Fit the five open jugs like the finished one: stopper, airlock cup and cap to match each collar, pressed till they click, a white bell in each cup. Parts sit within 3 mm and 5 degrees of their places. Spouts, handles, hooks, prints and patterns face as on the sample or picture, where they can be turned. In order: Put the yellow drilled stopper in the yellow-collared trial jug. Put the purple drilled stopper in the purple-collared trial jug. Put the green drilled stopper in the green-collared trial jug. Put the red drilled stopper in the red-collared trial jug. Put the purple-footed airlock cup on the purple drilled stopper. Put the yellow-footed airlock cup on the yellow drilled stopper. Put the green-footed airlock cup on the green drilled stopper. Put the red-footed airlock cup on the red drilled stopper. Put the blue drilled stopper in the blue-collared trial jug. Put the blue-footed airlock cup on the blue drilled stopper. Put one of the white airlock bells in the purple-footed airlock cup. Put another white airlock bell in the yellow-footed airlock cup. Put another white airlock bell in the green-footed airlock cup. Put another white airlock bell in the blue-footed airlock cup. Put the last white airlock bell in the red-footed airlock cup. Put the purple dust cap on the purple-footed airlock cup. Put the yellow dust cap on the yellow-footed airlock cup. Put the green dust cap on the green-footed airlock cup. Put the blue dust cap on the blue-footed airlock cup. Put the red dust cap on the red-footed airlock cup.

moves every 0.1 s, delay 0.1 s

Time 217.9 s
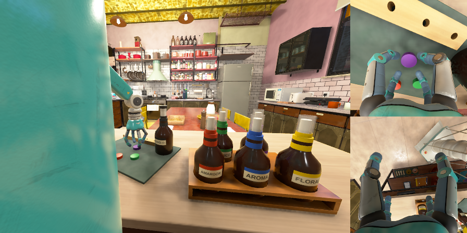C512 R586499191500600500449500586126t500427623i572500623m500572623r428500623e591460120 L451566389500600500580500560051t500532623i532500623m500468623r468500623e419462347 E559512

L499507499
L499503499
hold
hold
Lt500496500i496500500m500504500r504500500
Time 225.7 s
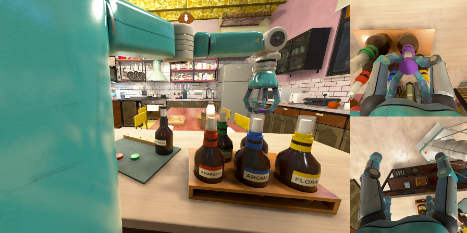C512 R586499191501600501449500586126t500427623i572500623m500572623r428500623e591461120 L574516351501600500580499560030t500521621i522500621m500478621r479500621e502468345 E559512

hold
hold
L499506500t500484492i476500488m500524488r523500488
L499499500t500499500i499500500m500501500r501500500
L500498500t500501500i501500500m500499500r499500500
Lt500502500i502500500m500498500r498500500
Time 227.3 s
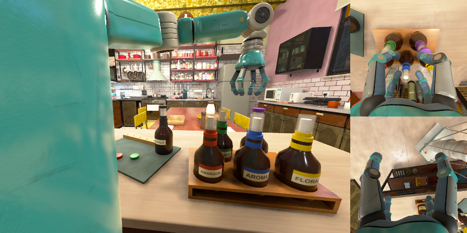C512 R586499191500600500449500586126t500427623i572500623m500572623r428500623e591461120 L559500352500600501580499560050t500532623i532500623m500468623r469500623e490458349 E559512

L447510505
L446511505
L446510505500499500500
L446511505
L447511505499499501500
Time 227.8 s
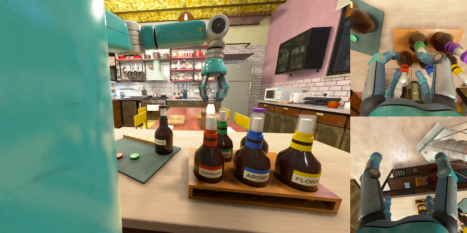C512 R586499191500600500449500586126t500427623i572500623m500572623r428500623e591460120 L530506356501600501579499562051t500532623i532500623m500468623r469500623e460459356 E559512

L447510506499499501500
L446510506500499500500
L446510506500499500500
L446510506
L447511506
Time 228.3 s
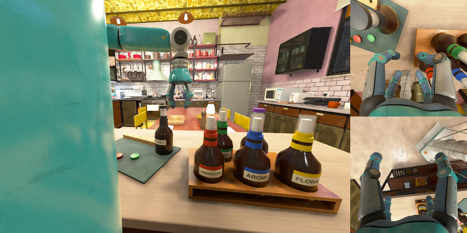C512 R586499191500600500449500586126t500427623i572500623m500572623r428500623e591460120 L501513359500600500577500563051t500532623i532500623m500468623r469500623e432458352 E559512

L447511506500499500500
L447511505
L447510505500499500500e463493469
L447510506e467495468
L446511507500499500500e471495467
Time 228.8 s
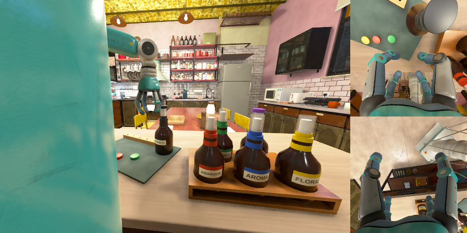C512 R586499191500600500449500586126t500427623i572500623m500572623r428500623e591461120 L473520363501600500577500564051t500532623i532500623m500468623r469500623e409454337 E559512

L446511506500499501500e475495468
L447510506500499501500e479495470
L448511507e483497473
L450515511500499500500e487499479
L451519514e492500486
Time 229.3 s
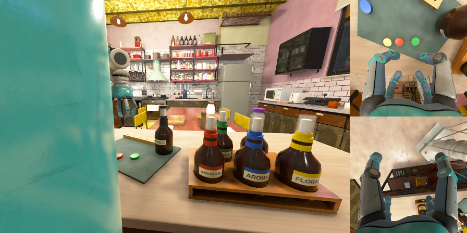C512 R586499191500600500449500586126t500427623i572500623m500572623r428500623e591460120 L444526367500600499576500565051t500532623i532500623m500468623r469500623e395451320 E559512

L455526509501499501500e494501491
L461534501501499501500e495503494
L471542496500499500500e500503503
L481546496500499500500e509499515
L491543498
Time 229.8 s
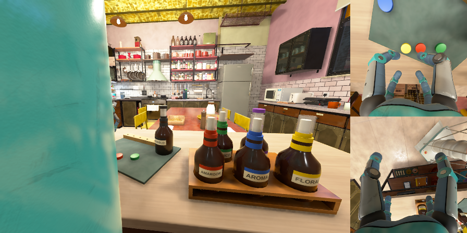C512 R586499191500600500449500586126t500427623i572500623m500572623r428500623e591461120 L424545369500600500574500567051t500532623i532500623m500468623r469500623e393452316 E559512

L497536499
L500526499
L500517499500499500500
L499508500
L500502500
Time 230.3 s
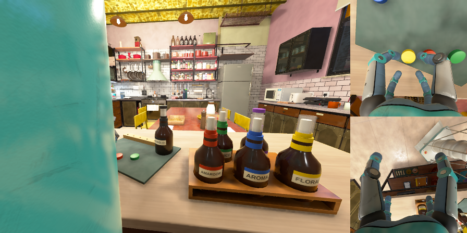C512 R586499191500600500449500586126t500427623i572500623m500572623r428500623e591460120 L423561368500600500573500568051t500532623i532500623m500468623r469500623e398454326 E559512

hold
hold
L499505500
L499512499e510500512
L499516499e513501516
